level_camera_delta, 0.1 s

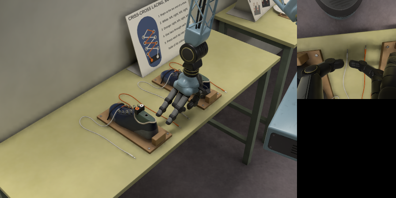R 138 1050 1211, -6 100 -5, -78 -8 -62, 12, tips 0 -19 158, 30 123 158, 0 16 160, -30 123 158. Base. Camera 1087, -1 63 77, 100 2 0

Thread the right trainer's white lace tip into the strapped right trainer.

R498513498500499500500t500500500i500502498m500500500r500502498 B500500500
